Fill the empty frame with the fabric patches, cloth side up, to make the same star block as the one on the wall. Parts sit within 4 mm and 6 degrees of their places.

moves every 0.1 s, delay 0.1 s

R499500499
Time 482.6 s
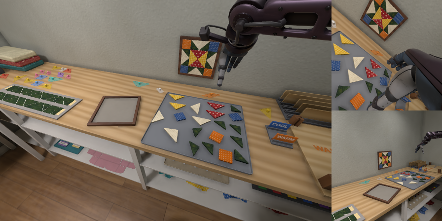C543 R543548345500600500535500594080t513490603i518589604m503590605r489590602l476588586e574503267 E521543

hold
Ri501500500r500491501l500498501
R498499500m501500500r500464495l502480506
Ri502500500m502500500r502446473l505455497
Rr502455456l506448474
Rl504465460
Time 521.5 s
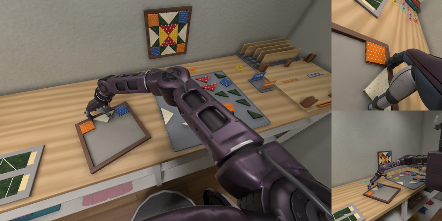C552 R423621337499600500400499494076t513494604i521583605m505584605r492534554l482534549e506558318 E483552

R500494499500500503500l500499501
R501493497500500506500
R502496493500500507500
R502500492500500506500
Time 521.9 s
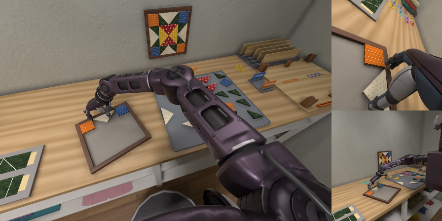C552 R423619336494600500400494494076t513495604i520584605m505584605r492534555l482533550e508558319 E483552

R500505494
R498507498
R495504501
R495501502
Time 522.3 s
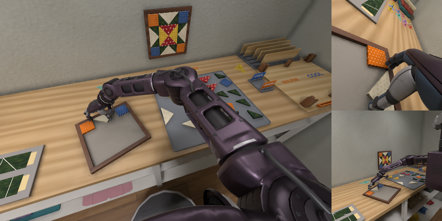C552 R423621335490599499401490494076t513495604i520584605m505584605r492534555l482533550e511559320 E483552

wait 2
R500499499
hold
R500498499500500499500t500497500i500503500m500503500
R499493499500500494500
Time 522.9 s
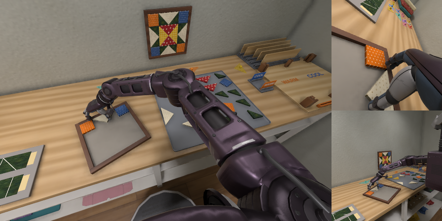C552 R422621336490599499401490494076t513495604i520584605m505584605r492534555l482533550e510560319 E483552

R499486499501500490500m500503500
R504481499501502492500
R513479500500505497500e512472506
R526480502500508500500
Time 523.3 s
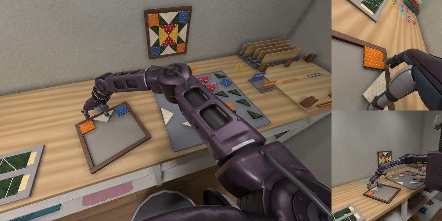C552 R423616336500600500400500495080t513492604i520587605m505587605r492534555l482533550e507555319 E483552

R536483503500511500500
R545489503500514500500
R550493503500516500500e543470505
R554497503499517500500e547475502
